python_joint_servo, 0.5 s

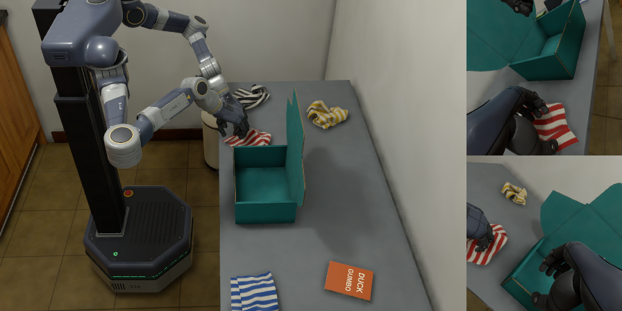R joints 69 84 -91 120 59 -64 45, 453 -216 1002, 0 0 -100, 98 20 0, 35, tips 15 22 124, 21 71 125, 4 71 125, -13 72 122, -27 74 110. L joints 28 59 -98 97 37 -53 34, 448 -41 870, 2 -2 -100, -70 71 -3, 44, tips 14 -18 125, 22 -76 125, 4 -77 125, -13 -77 122, -28 -79 109. Torso joints 610. Base. Camera 464 -1420 2044, 0 72 -69, 100 0 0
right.servo_j([1.210, 1.463, -1.595, 2.091, 1.030, -1.113, 0.781])
right.gripper.move(0.035)
right.move_thumb(0.015, 0.022, 0.124)
right.move_index(0.021, 0.071, 0.125)
right.move_middle(0.004, 0.071, 0.125)
right.move_ring(-0.013, 0.072, 0.122)
right.move_little(-0.027, 0.074, 0.110)
left.servo_j([0.483, 1.030, -1.706, 1.701, 0.652, -0.932, 0.602])
left.gripper.move(0.044)
left.move_thumb(0.014, -0.018, 0.125)
left.move_index(0.022, -0.076, 0.125)
left.move_middle(0.004, -0.077, 0.125)
left.move_ring(-0.013, -0.077, 0.122)
left.move_little(-0.028, -0.079, 0.109)
torso.move(0.610)
base.move(0.000, 0.000, 0.000)

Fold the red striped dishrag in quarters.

right.move_middle(0.004, 0.072, 0.125)
left.servo_j([0.487, 1.018, -1.716, 1.691, 0.641, -0.919, 0.598])
left.gripper.move(0.045)
left.move_thumb(0.015, -0.017, 0.124)
left.move_index(0.021, -0.078, 0.125)
left.move_ring(-0.013, -0.076, 0.122)
left.move_little(-0.028, -0.078, 0.109)
